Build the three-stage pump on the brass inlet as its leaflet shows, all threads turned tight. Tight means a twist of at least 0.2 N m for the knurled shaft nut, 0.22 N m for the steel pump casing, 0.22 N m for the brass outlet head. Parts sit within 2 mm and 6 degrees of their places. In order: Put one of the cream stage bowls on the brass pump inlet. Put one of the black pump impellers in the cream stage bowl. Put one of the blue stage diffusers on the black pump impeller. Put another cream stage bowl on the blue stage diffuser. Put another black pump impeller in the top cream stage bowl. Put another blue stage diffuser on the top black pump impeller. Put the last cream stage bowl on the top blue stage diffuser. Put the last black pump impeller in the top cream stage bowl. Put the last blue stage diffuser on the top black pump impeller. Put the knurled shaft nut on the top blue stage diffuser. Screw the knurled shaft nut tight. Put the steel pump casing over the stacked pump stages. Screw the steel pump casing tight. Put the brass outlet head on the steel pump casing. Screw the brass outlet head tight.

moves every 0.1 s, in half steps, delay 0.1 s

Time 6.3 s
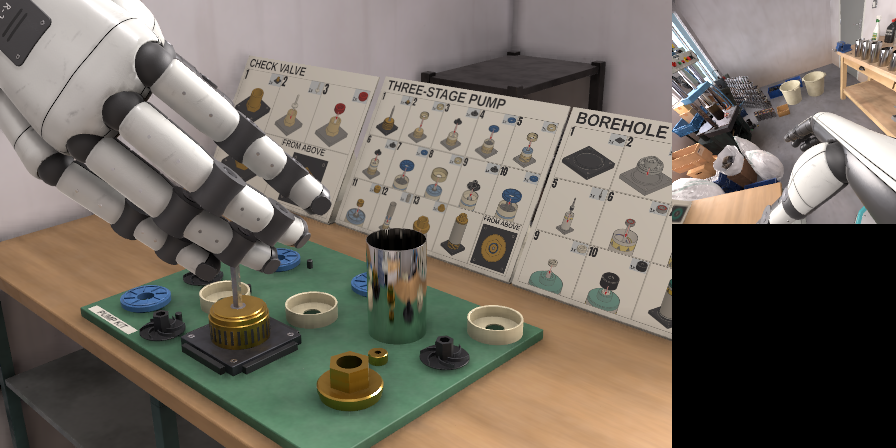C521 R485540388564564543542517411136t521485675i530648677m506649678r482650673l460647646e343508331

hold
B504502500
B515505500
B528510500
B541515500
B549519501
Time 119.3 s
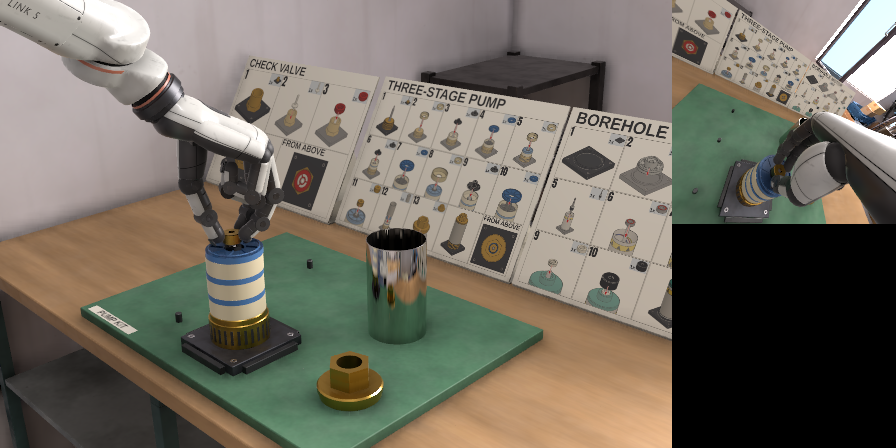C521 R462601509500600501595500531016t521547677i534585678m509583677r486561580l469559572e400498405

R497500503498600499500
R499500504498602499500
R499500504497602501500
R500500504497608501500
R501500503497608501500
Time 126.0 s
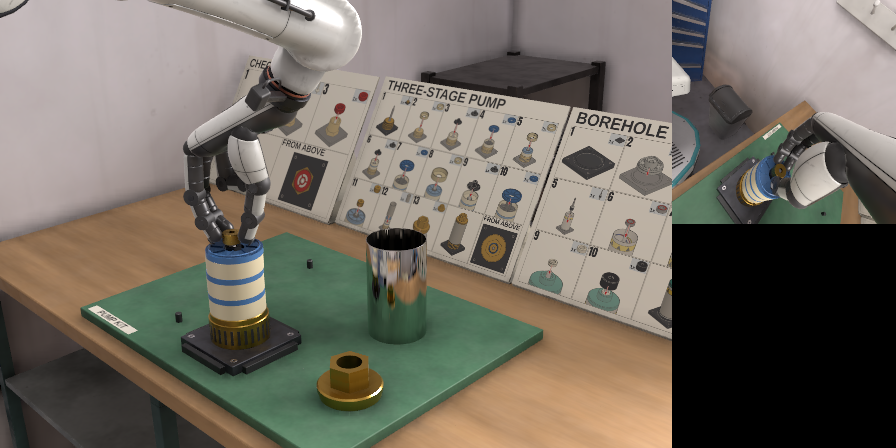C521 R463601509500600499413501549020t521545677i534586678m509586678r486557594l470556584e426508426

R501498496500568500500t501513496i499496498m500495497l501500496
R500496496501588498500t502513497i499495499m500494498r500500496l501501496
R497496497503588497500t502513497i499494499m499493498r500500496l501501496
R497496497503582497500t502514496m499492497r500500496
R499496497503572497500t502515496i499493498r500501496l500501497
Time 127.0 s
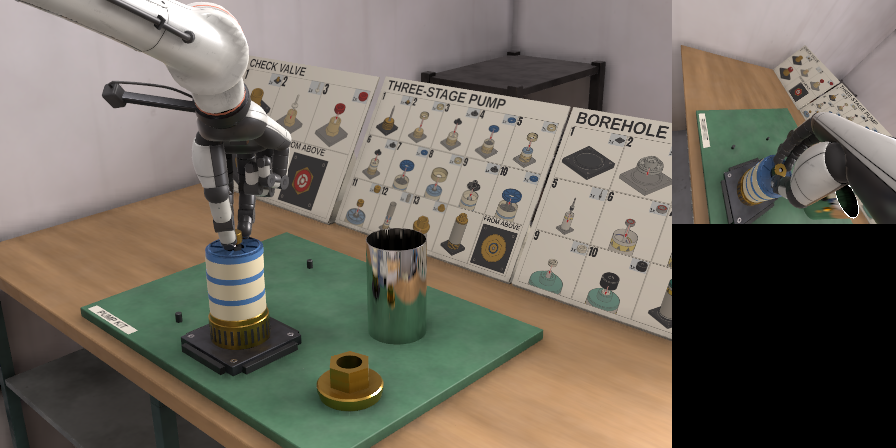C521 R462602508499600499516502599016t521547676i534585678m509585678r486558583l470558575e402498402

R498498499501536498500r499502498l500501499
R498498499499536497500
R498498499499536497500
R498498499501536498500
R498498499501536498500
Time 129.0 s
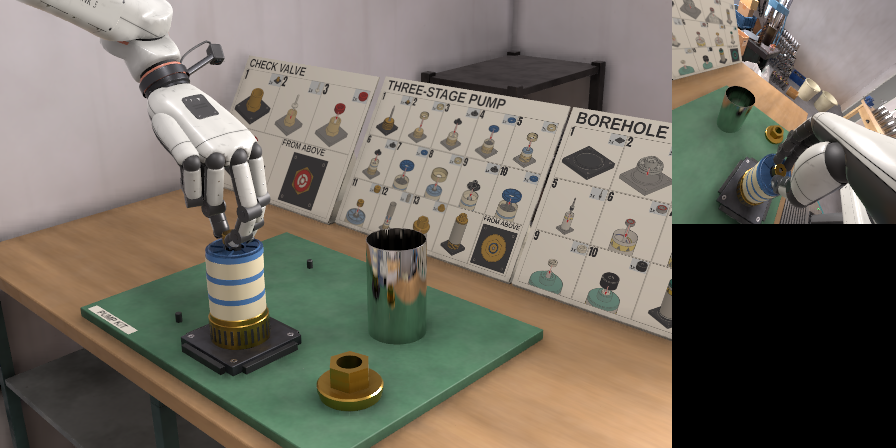C521 R462601509501600501565500424016t521547676i534585678m509585678r486560580l469560573e409507435

R503498499499580502500m500491496r500501499
R503498499499560502500
R503498499499532502500
hold
R501498498502500501500
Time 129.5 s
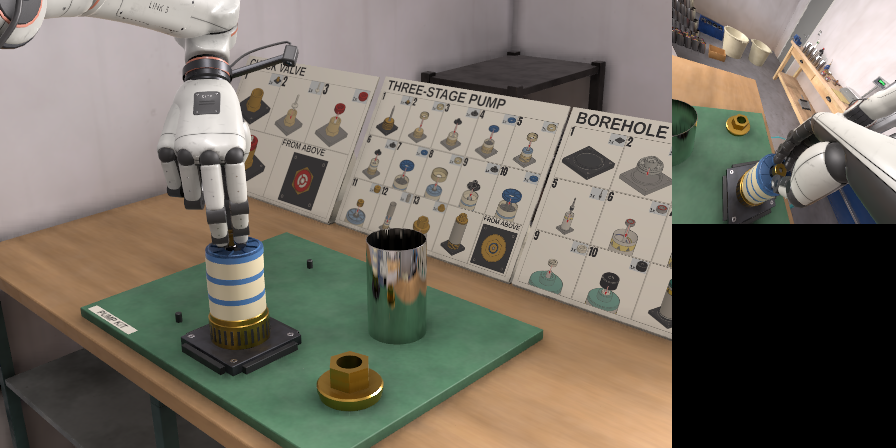C521 R462601509501600499505499400016t521548676i534585678m509586678r486561579l469560572e418518449

hold
hold
Rt502510497i499495499m499493497
R501498498500494500500t500503499i500499499m500498499
R501498498500482500500t500499500i500501500m500501500
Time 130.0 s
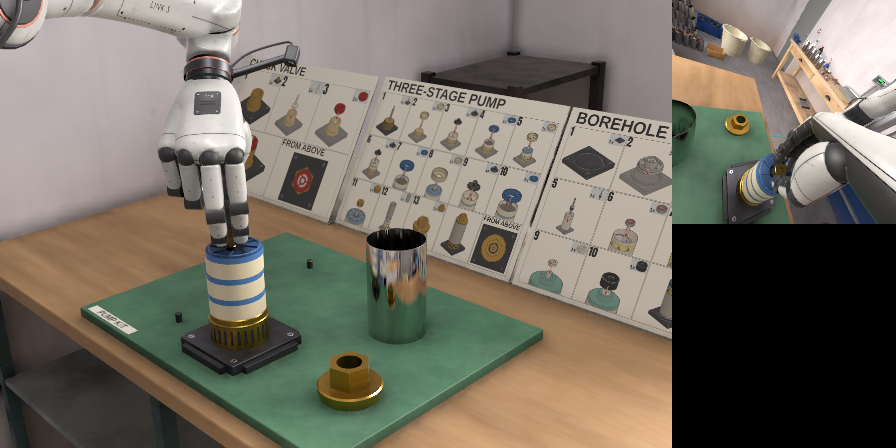C521 R462601509501600499505499400017t521547676i534586678m509586678r486561579l469560572e418518448

R501498498500464500500t500499500i500501500m500501500
R499496497500438500500t500498500i500502500m500502500
R500496496502414501500t500497500i500502500m500502500
R498496495503402499500t500495500i500504500m500505500r500499502l500499502
R497496497501400498500m500505499r500499505l501497504
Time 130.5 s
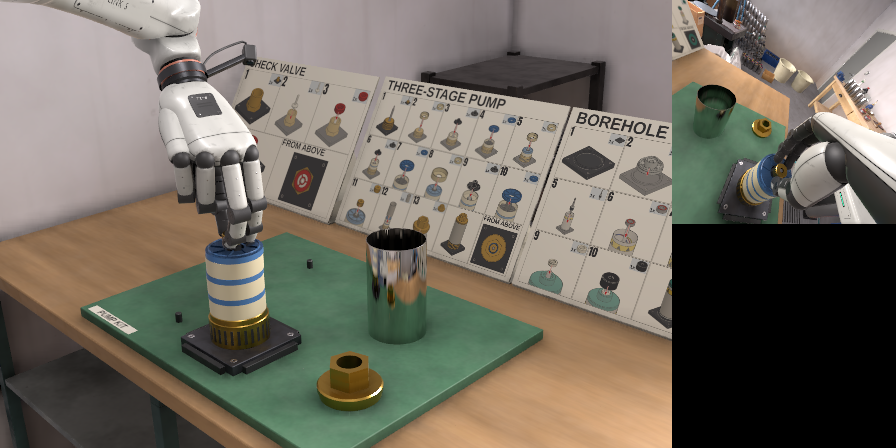C521 R463602510500600499558500419023t521544676i534589678m509589678r486561579l469560572e412511441

R497496497501404498500m500503499r500498505l501497508
R498496495502402501500r500498509l500499505
R498496493502400501500m500499500l500500503
R500494494503402499500r500501505l501500502
R498496495504412500500r500500503l501500502
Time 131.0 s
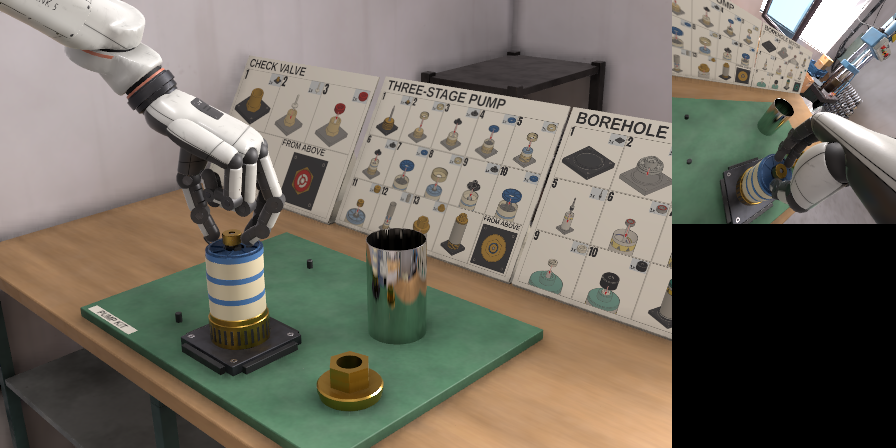C521 R462602509499600498600501499030t521541676i534591678m509593678r486558590l469557580e403500416

R500496496504418500500r500500503l500500502
R500496494504432500500r500499502l500500502
R502496494504448500500
R501496496502458501500l501499502
R503498497502462501500
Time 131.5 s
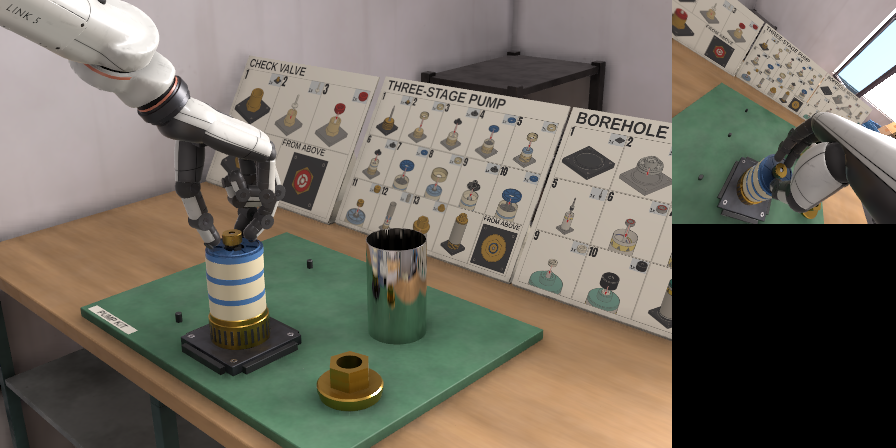C521 R461601509500600499579501561030t521541676i534591678m509592678r486557594l469556583e398497399

R503498497502462501500
R501498496502462501500
R501498496502464501500
R503498497501466503500
R503498499501466503500
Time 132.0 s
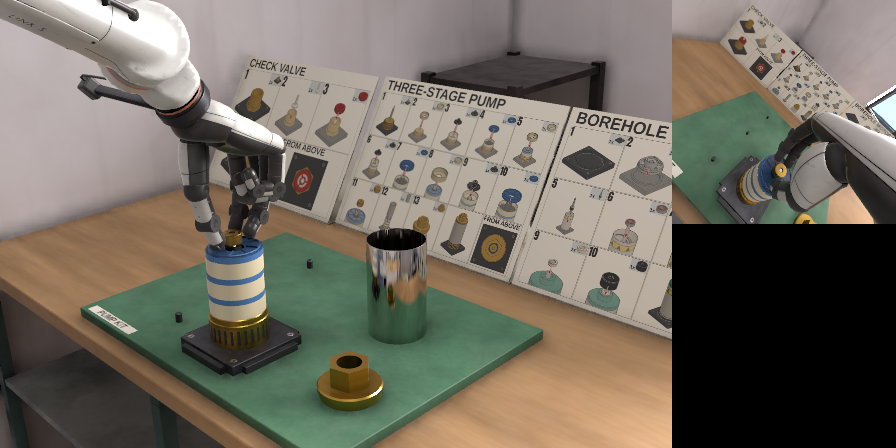C521 R462602508501600498553501585030t521541676i534591678m509592678r486557594l470556584e398497397

R501498498501466503500
R501500496501464503500
R503498499501460503500
R503498499501456503500
R500498500503454503500
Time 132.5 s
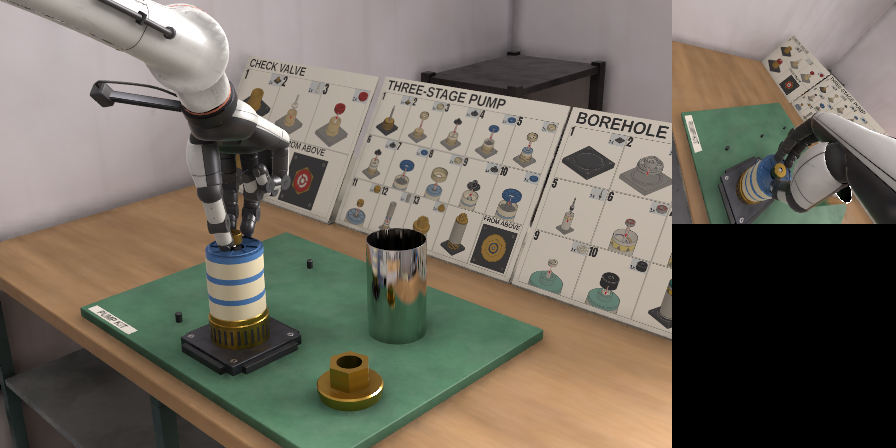C521 R462601508501600498519501598030t521541676i534591678m509592678r486557594l470556584e400498400

R500498500503454503500i499501500
R501498498501448503500
R501500498499436504500
R503500499499426504500
R503500499499414504500
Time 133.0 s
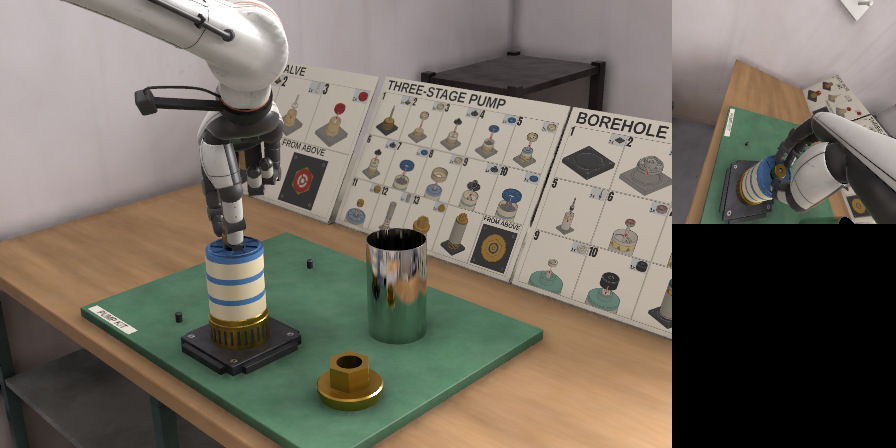C521 R462601508502600499466501594030t521541676i533592678m509592678r486557594l470556584e409499408

R503500499499408504500
R502500501499416504500
R500500500496436505500
R498498499496462505500
hold
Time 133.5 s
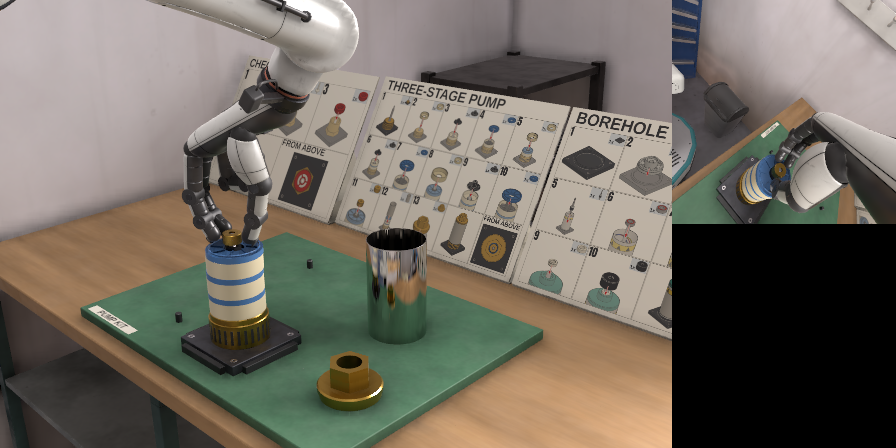C521 R463602509501600500413501548030t521541676i533592678m509592678r486557594l470556584e425507424

R499498497497498501500
hold
Rt501501500i500498500m500498500
Rt501507500i500492500m500493500
Rt500501500i501500500m501500500
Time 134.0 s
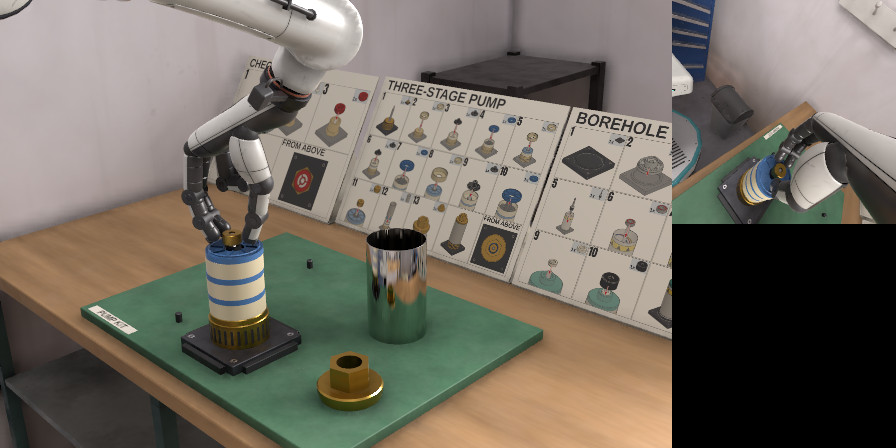C521 R463602509501600499411501546028t521541676i533591678m509591678r486557594l470556584e426508426

R499498497500502500500t500506499i500498499m500498499r500500498l500500499
R499498497500506500500t501511497i499495498m500495498r500500496l501500496
R499498497502522501500t501515496i499492498m499492498r500500496l501501496
R499498497502540501500t501514496r500500496l501501496
R498498495500564500500r500500496l501501496
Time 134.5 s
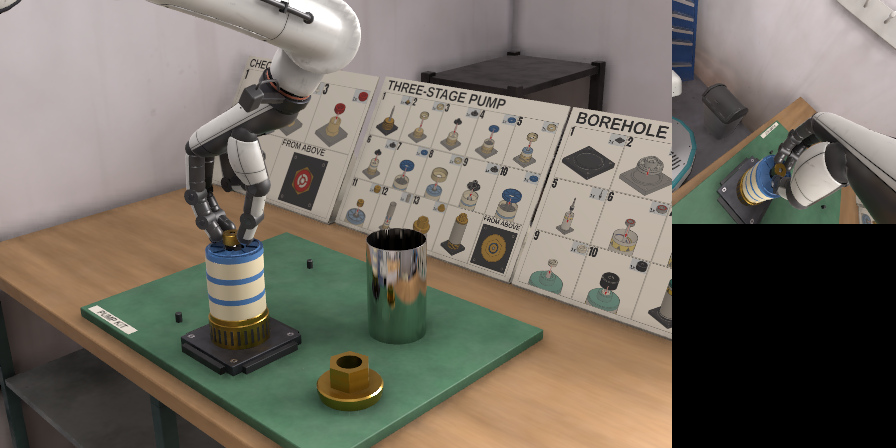C521 R463602509500600499420501561017t521548675i534587677m509585677r486557589l470556580e424506423

R497498497501584498500i499494498r500500496
R497496497503588497500r500501496l500501497
R497496497503584497500t503513496r499501496l500501497
R496498499503576497500
R496496499501560496500r499501497l500501497
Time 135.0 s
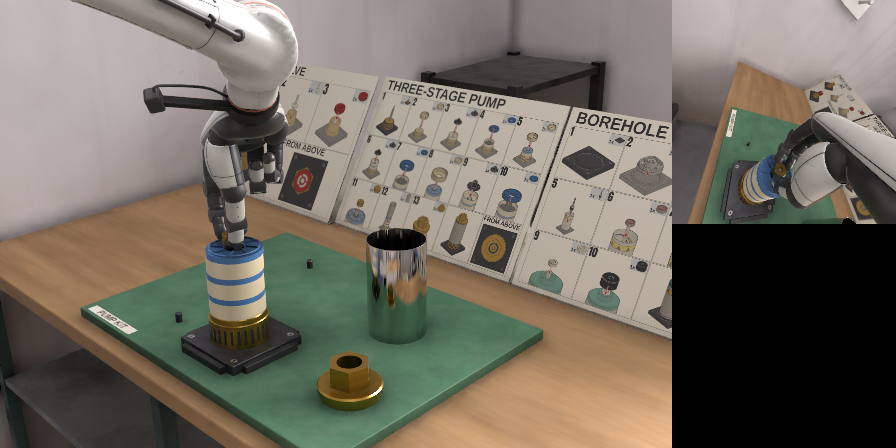C521 R463602508499600498479502598016t521548675i534586677m508585677r486558583l470558575e411500410

R496496499501554496500
R496498499501552498500r500502498l500501498
R496498499501548498500
R498498499501540498500
R498498499501536496500r499502499
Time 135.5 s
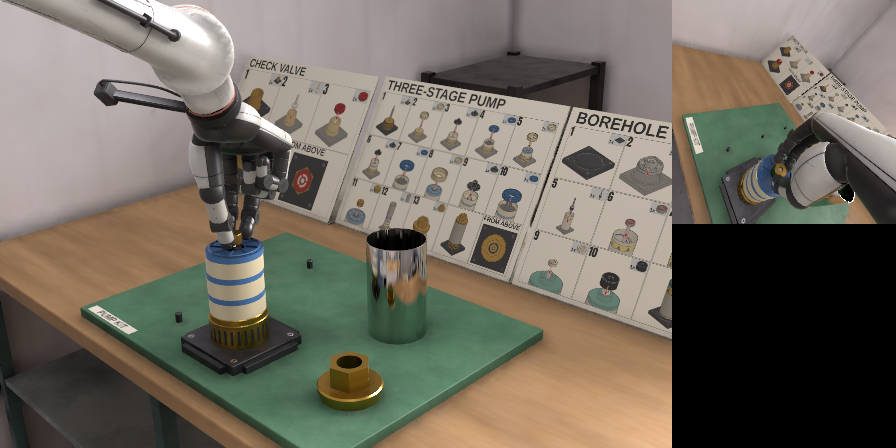C521 R462602508499600499528501596016t521548675i534587677m508585677r486560580l469559572e401498401

R497498501501534498500
R497498501499536497500
R497498501499536497500
R497498501501536498500
R497498501501536498500
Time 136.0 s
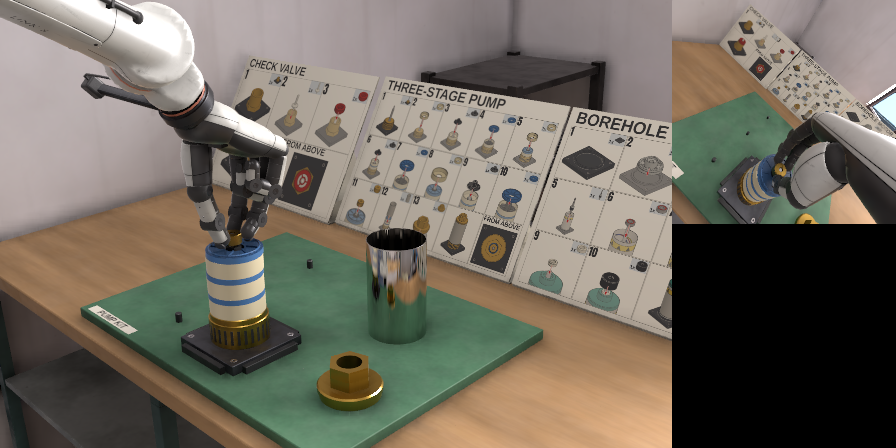C521 R462602508499600500561501579016t521548675i534586677m508585677r485561580l469559572e398497397

R497498501498536499500
R499498502498536499500
R499498502499538497500
R497498501499548497500
R499498502498562499500
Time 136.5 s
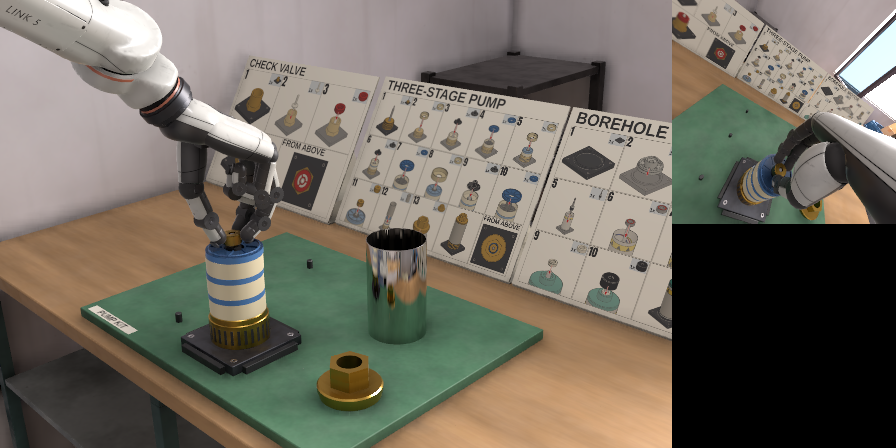C521 R462602508499600500584500555016t521548675i534587677m508586677r485561580l469559572e398497398

R501498503498572499500
R501498503498584499500
R501498503498592499500
R501498503496598499500
R501498503496600499500
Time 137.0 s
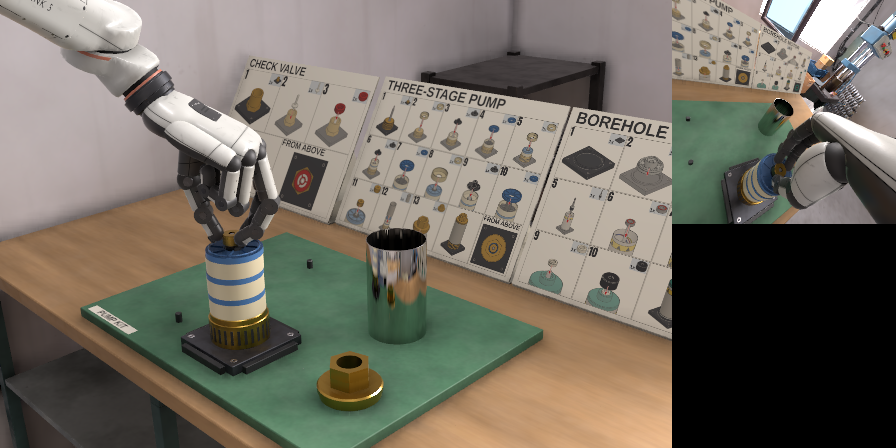C521 R462601509500600501596500473016t521548675i534587677m508585677r485561580l469559572e403501419

R503498503498600499500
R504498501497598501500
R504498500497598501500
R504498500497596501500
R504498500499582502500t504513497i498493499m500495498
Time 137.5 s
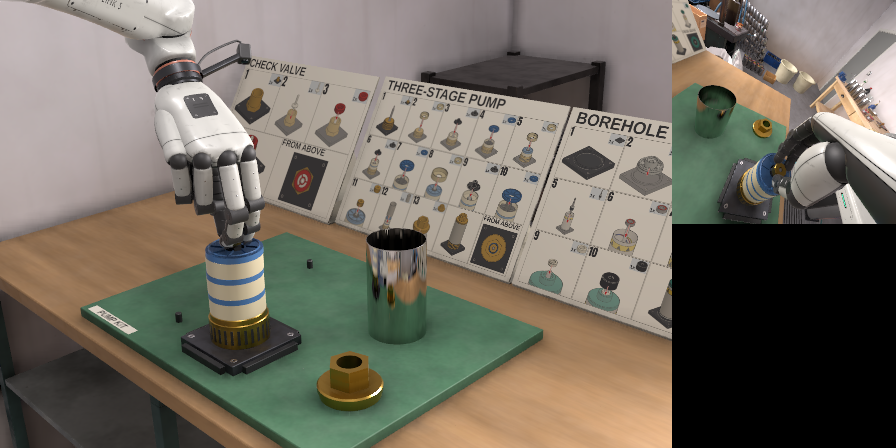C521 R462601509501600500543499410016t521548675i534587677m508586677r485561580l469559572e411510440

R503498499499564502500
R503498497499536502500
hold
hold
R501498496500498500500t502509497i499494498m500496498
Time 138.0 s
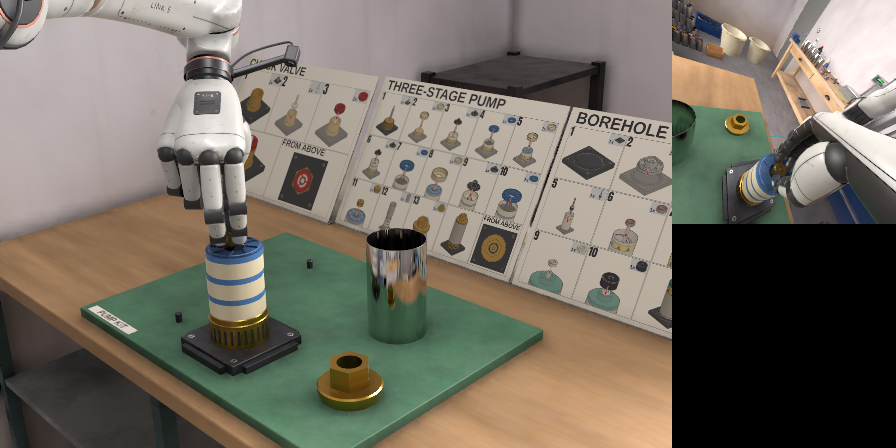C521 R462601510501600499505499400016t521548676i533587678m508586677r485561580l469559572e418518448

R501498496500494500500t501503499i500498499m500499499
R501498496500480500500t500499500i500501500m500501500
R501498498502464501500t500499500i500502500m500502500
R500498496502438501500t500498500i500502500m500502500
R500498496500414500500t500498500i500502500m500502500
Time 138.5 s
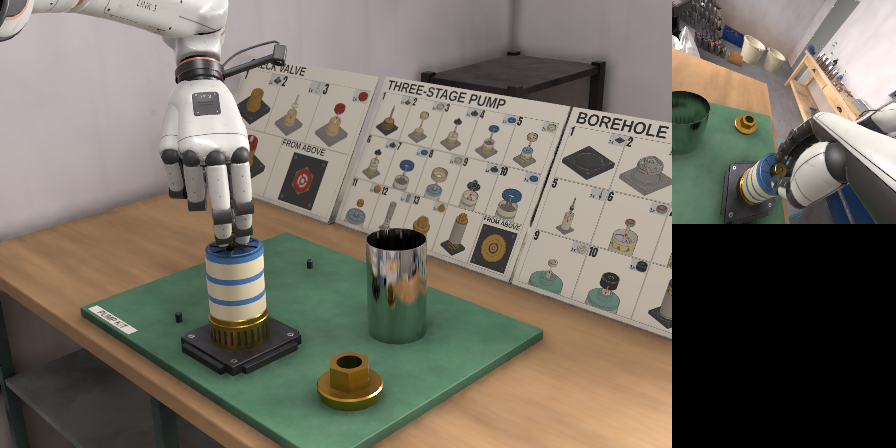C521 R462602510500600500525500403020t521547676i533589678m508587677r485561580l469559572e416516446

R497496497501402498500t500497500i500503500m500503500
R497496497501400498500
R498496495503400499500t500498500r500499502l500499502
R498496495503402499500t500498500r501500505l501496504
R498494495503402499500m501501500r501498505l500499506
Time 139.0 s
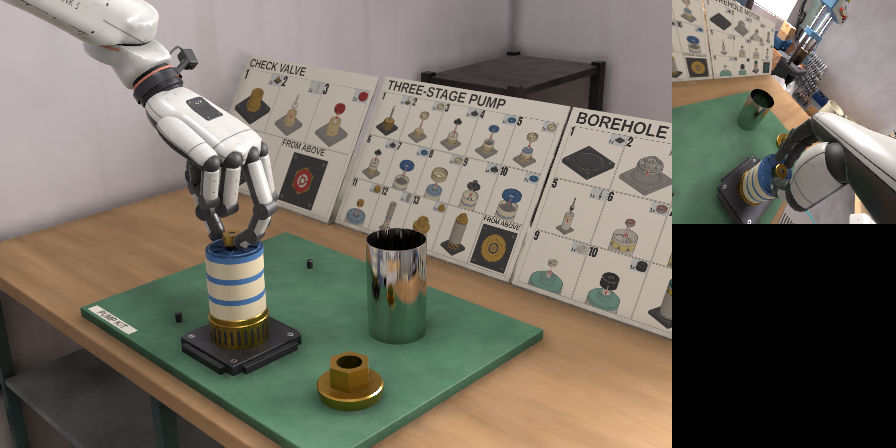C521 R462602509499600499593500463027t521543676i533592678m508591677r485560581l469558573e405503426

R498496495503402499500m501501501r501495506l500499504
R498496493503410499500t500499501r500497506l499501505
R500496494504422501500r500498505l500501504
R501496496504432501500l501500502
R501496496504448500500r500500503l501500502
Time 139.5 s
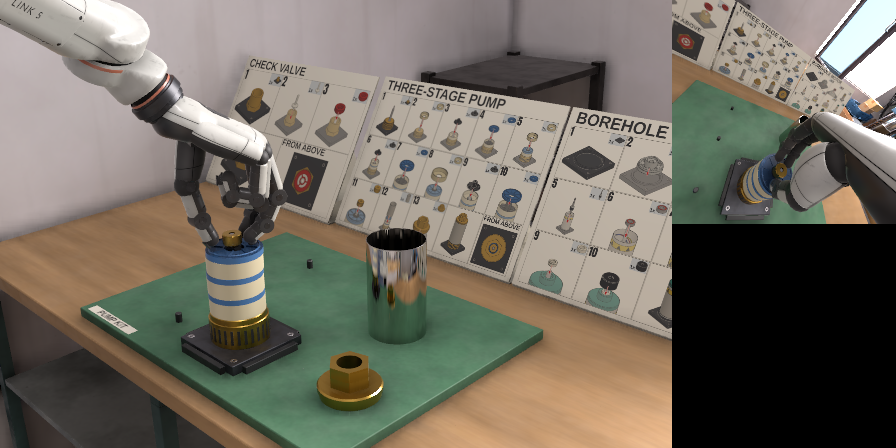C521 R462602509499600498589502545030t521541677i533592678m509592678r486556591l468558581e400498403

R501496496504460500500r499501503l501498503
R501496496502462501500l501498503
R501498496502462501500l501499501
R501498496502464501500l501500500
R503498497502464501500
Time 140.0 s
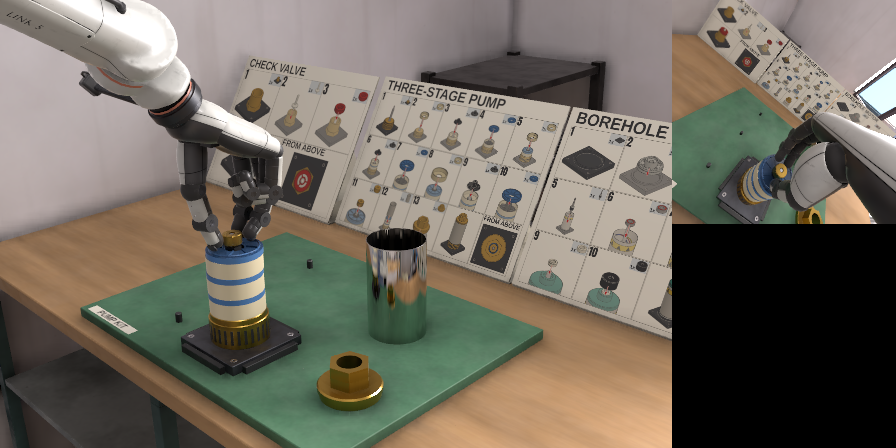C521 R462602509500600499564501577030t521541677i533592678m509592678r486557594l470556584e398497397

R503498499501464503500
R503498499501466503500
R501498498501466503500
R501498498501466503500
R501498498501462503500
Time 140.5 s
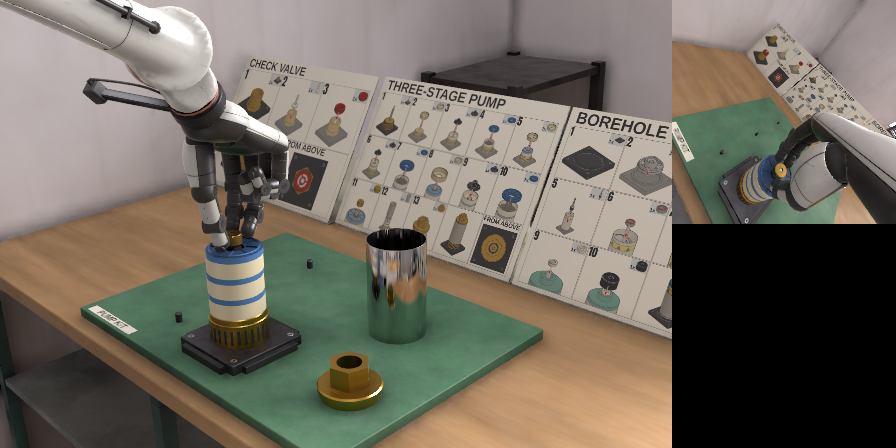C521 R462602508501600498531501595030t521541677i533592678m509592678r486557594l470556584e399497399

R501498498501456503500
R501498498503454503500
R503498499503454503500
R503500499501446503500
R500500500499434502500
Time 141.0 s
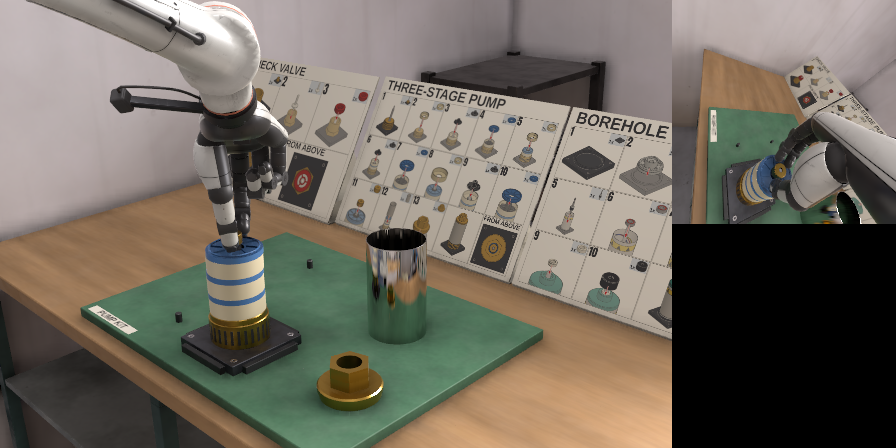C521 R462602508501600499493501600030t521541677i533592678m509592678r486557594l470556584e404498404

R500498500499424504500
R502498501499416504500
R503500499499408504500
R503500499499418504500
R500500500498434506500
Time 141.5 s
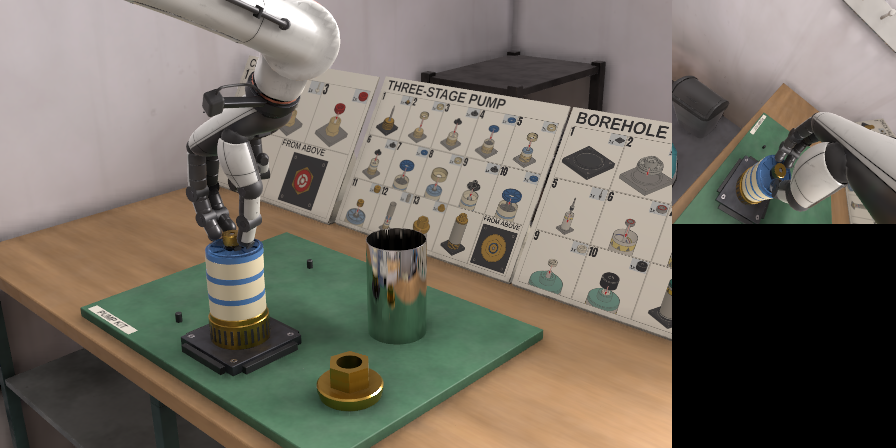C521 R463602508502600500420501560030t521541677i533592678m509592678r486557594l470556584e423505422

R498500499496462505500
hold
hold
hold
hold
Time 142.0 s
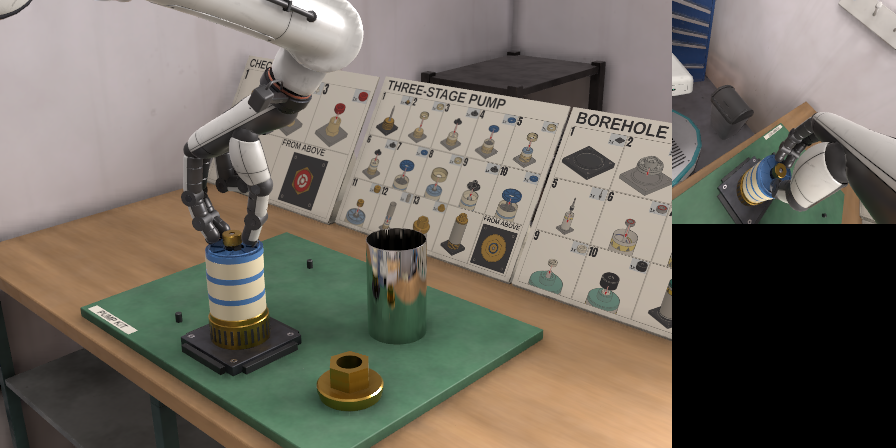C521 R463602508500600499411501546030t521541677i533592678m509592678r486557594l470556584e426508426

Rt500506500i500495500m500494500
hold
R499498497500502500500t500506500i500495500m500494500
R499498497500508500500t500505500i500495500m500499500
R499498497500522500500t500502499i500499500m500498499
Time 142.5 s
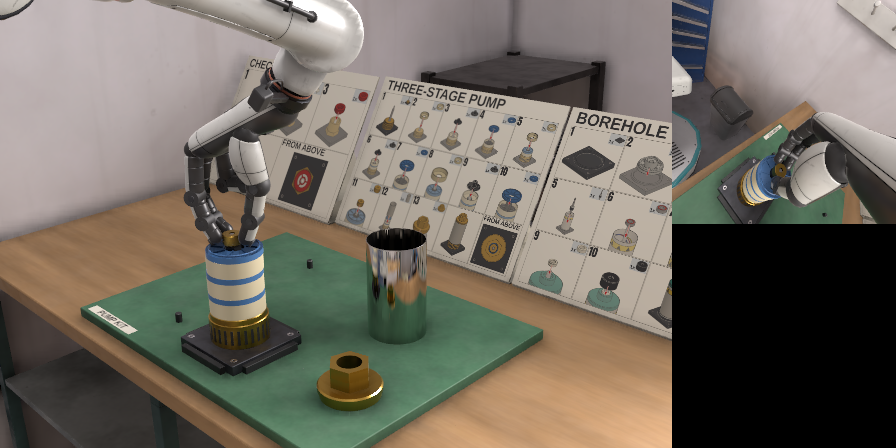C521 R463602509500600499412501548020t521546677i533587678m509587679r486557594l470556584e427508426

R499498497501540498500t501508497i500498499m499496498r500501498l500500499
R499498497501566498500t502514496i499495498m499493497r500500496l500500496
R498496495503586499500t503517495i499493498m499492497r500500496l501500496
R498496495503590499500r500500496l501501496
R497496497503584497500i499492497r500500496l501501496
